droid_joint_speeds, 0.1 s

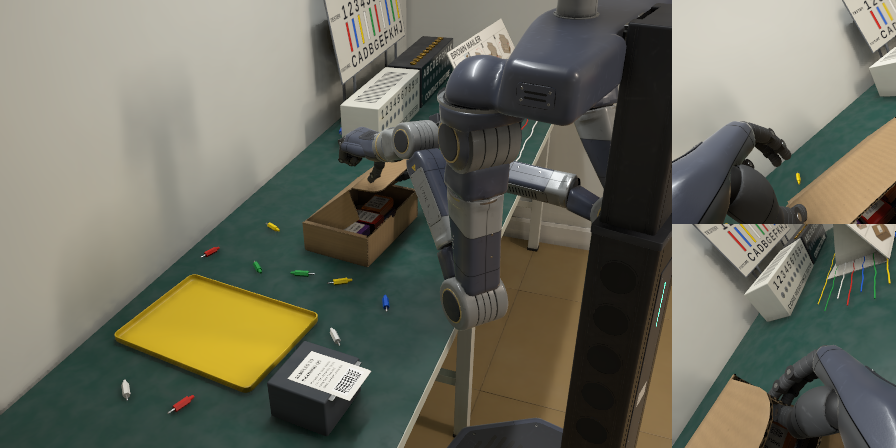R joints 32 -25 -36 111 -46 -28 118, 476 -164 106, 83 41 -38, 38 -91 -15, 0, tips 16 40 124, 26 52 125, 8 54 125, -10 43 56, -22 42 50. L joints -31 3 3 131 -13 -70 19, 439 40 223, 42 -22 -88, -89 11 -45, 52, tips 15 -13 124, 24 -80 125, 7 -80 125, -10 -40 66, -22 -39 60. Torso joints 593. Base. Camera -379 1111 858, 56 -67 -50, -79 -62 -5

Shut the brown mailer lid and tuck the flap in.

[0.00, 0.00, 0.00, 0.00, 0.00, 0.00, 0.00, 1.00, 0.000, 0.000, 0.000, 0.000, 0.000, 0.000, 0.000, 0.000, 0.000, 0.000, 0.000, 0.000, 0.000, 0.000, 0.000, -0.16, 0.52, -0.21, -0.32, -0.12, -0.37, -0.35, 0.45, 0.000, 0.000, 0.000, 0.000, 0.000, 0.000, 0.000, 0.000, 0.000, 0.000, 0.000, 0.000, 0.000, 0.000, 0.000, 0.000, 0.000, 0.000, 0.00]
